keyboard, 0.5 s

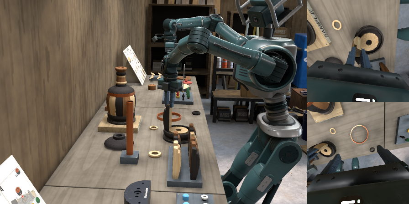R 93 325 1898, 1 100 0, 7 0 100, 110. L 85 474 1631, 0 100 0, 83 0 -55, 16. Base. Camera 634, 1 27 96, 100 -2 0

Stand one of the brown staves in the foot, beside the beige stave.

L> z18
